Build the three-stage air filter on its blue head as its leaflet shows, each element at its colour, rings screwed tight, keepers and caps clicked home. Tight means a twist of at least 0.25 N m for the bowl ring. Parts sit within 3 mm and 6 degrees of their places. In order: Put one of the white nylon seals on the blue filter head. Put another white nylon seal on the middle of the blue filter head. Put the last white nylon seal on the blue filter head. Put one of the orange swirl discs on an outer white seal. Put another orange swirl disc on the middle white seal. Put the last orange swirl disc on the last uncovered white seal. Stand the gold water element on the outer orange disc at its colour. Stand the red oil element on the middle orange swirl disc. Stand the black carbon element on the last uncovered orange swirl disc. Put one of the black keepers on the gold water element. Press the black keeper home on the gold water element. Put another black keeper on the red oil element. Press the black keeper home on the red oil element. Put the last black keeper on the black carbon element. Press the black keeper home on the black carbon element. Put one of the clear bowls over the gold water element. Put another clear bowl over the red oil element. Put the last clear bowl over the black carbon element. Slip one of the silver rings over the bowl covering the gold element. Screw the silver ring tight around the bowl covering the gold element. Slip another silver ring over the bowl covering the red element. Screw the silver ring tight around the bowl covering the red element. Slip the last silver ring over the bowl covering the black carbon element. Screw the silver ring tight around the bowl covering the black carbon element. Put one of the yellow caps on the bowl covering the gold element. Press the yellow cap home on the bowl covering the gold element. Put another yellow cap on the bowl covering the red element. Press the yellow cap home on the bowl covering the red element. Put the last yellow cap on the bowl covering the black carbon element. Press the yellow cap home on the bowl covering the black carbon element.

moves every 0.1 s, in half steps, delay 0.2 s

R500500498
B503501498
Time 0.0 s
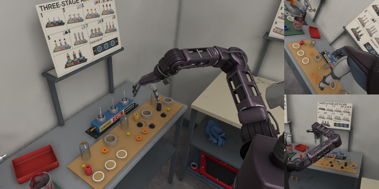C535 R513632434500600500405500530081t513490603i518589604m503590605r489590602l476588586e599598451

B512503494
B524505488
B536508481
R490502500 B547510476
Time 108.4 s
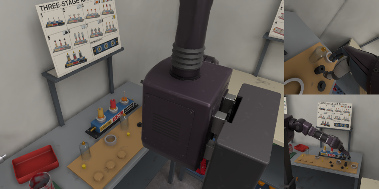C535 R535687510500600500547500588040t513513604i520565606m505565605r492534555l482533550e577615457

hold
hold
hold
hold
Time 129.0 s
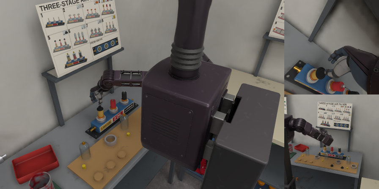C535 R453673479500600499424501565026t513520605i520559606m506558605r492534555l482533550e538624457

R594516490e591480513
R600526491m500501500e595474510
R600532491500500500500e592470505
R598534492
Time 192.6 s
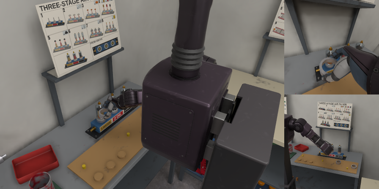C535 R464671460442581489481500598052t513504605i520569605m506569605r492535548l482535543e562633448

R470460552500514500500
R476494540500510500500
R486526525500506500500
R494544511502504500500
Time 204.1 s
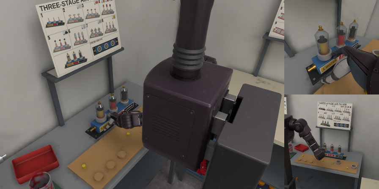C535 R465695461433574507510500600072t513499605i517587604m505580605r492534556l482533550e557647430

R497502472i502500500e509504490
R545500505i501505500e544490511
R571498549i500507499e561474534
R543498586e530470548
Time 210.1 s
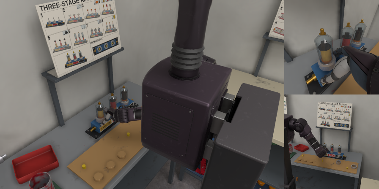C535 R461696470432573505508500600072t513499605i520585604m505581605r492534556l482533550e553645435

R505500455i500491501e511508482
R490500455i501491502e499510482
R477500457i502490502e485512482
R461500464i502489502
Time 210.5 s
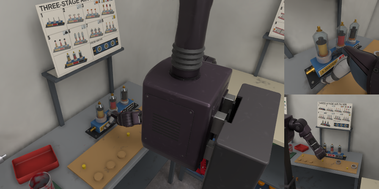C535 R465696464432573506509500600072t513499605i518585604m505581605r492534556l482533550e557646432

R462502468i503488502
R483504468i503495501
R524502488i501503500
R563498526i500506499
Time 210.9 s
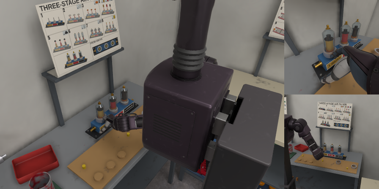C535 R460695457432573506509500600067t513499605i519575606m505581605r492534556l482533550e553649428

R560498569i499507499e550470544
R521498598e507468554
R464500589i500502500e456482540
R418500554e418498518
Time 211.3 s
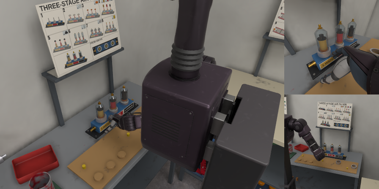C535 R467696459432573506508500600068t513499605i520578606m505581605r492534556l482533550e561646431

R419500512
R459496483
R506498473
R531498479
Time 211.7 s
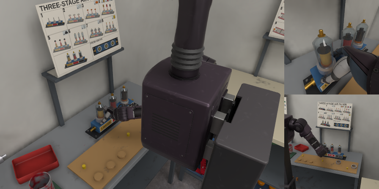C535 R457696474432573505508500600070t513499605i520581605m505581605r492534556l482533550e549644436

R537498480i500496501
R534498472i500494501m500497501
R525498465i500493501m500499500
R515498459i500492501
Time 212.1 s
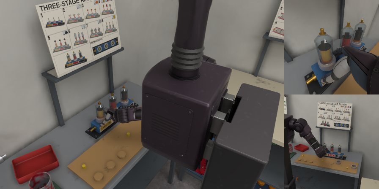C535 R461696470432573505508500600072t513499605i520585605m505581605r492534556l482533550e553645435

R503498455i500491501e510506486
R490500455i501491501e498508486
R475500460i502490502e485510484
R461500464i502488502e473512484
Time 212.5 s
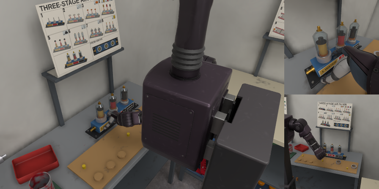C535 R465696464432574506509500600072t513499605i518585604m505580605r492534556l482533550e557646432

R464500466i504486503e477510486
R475502460i506484503e491508485
R489504469i505490502
R503500483i501504500
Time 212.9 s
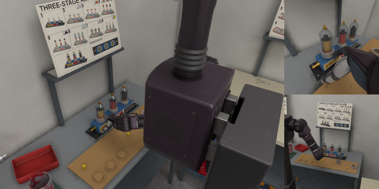C535 R462695457432573507510500599070t513499605i516582605m505580605r492534556l482533550e554649428

Ri500507499
Ri499507499
R500500498
hold
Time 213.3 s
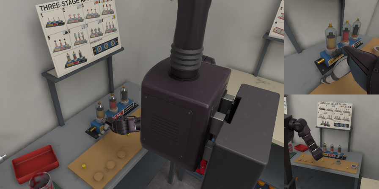C535 R461696453432573506508500600068t513499605i521577606m505580605r492534556l482533550e554649427

hold
hold
R498500498
hold
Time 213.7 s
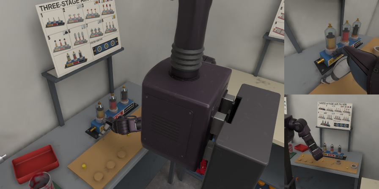C535 R461696453432573505508500600069t513499605i520580605m505580605r492534556l482533550e554649427

R498500498
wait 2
R537500528
R565500560
R544500590e533468551
R492500599e480474550
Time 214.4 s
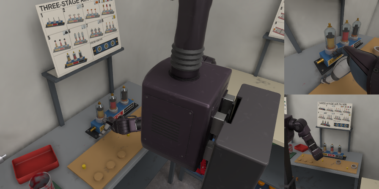C535 R463696455432573505508500600069t513498605i520580605m505580605r492534556l482533550e556648428

R437498573e434490529
R412498533e414502506
R438498494e442506494
R484498476e488506490
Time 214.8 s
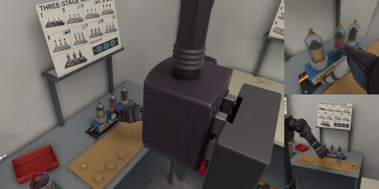C535 R464696473432573505508500600069t513499605i520580605m505580605r492534556l482533550e555644437

R520498476e521504494
R535498480e534502496
R538500475i500496501e538502496
R531500466i499494501m500497501e535502492
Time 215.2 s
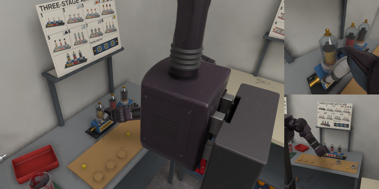C535 R457696472432573505508500600073t513498605i520584605m506584605r492534556l482533550e549645435

R522500462i499492501m500499500
R511498458i500490502
R496500454i500489502m500501500
R482500456i501490502
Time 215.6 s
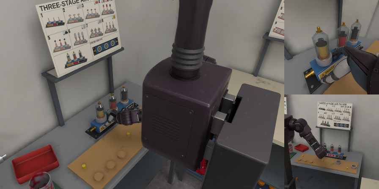C535 R464696468432573506508500600072t513499605i520586604m505580605r492534556l482533550e556645434

R469500461i502487502
R461498462i502482503
R470498456i505475505
R490498455i507469507
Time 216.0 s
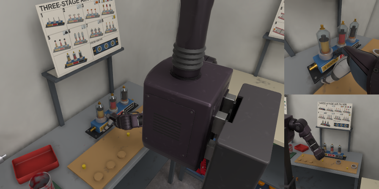C535 R464696461433574507510500599076t513499605i515594601m505581605r492534556l482533550e555648430

R525500490i508466507e537488514
R557504547i503490501e558470543
R542502590i500508500e533466553
R501498601i500514499e488474551
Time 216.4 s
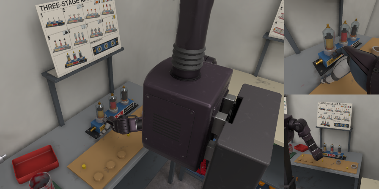C535 R463696455432573506509500600064t513498605i520569606m505581605r492534556l482533550e556649428

R464496573501492494500
R449496533500484486500
R445494513501480482500
R453492510501482484500
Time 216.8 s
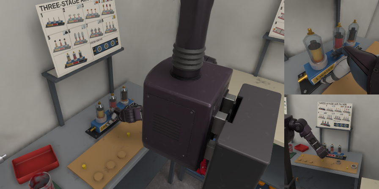C535 R466696473433574504506500600069t513498605i520579606m505581605r492534556l482533550e557643438

R471494507500488490500
hold
hold
Rt500504500i500495500m500495500
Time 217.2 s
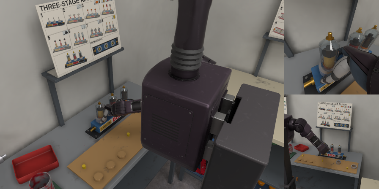C535 R457695475441581497494500600070t513498605i520580605m505581605r492534556l482533550e548640443

hold
Rt500504500m500495500
R500500498t500504500i500495500m500495500
Rt500504500i500495500m500495500
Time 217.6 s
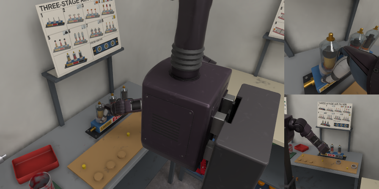C535 R457695475441581496494500600063t513501605i520576605m505577605r492534556l482533550e548640443

Rt500499500i500495500m500495500
Ri500495500m500495500
Ri499500500m500495500
Rt500508500i499497500m500497499r500500499
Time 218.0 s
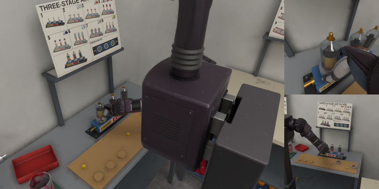C535 R457695475441581496494500600056t513503605i520571605m505572605r492534556l482533550e548640443

Rt501523498i499490499m500491498r500500498l500500499
Rt502536494i499483498m500485496r500500497l500500498
Rt502537493i499482497m499483495
Rt503537492i498480497m499480495r500500498l500500498
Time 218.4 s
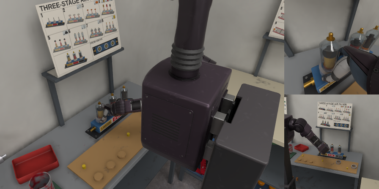C535 R457695475441581496494500600054t513504605i520570605m505570605r492534555l482533549e548640443

Rr500500498l500500498
Rr500500498
Rt503538491r499500498l500500498
hold
Ri499480496r500500498l500501498
hold
Rr500501498l500501498
hold
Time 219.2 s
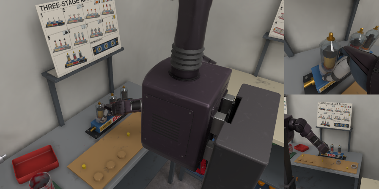C535 R457695475441581496494500600051t512505605i520569605m505569605r492534549l482534544e548640443

R500498498
hold
Rr500501499
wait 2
R501498496500510500500
R501498496500520500500
R501498496500526500500
R501498496500526500500
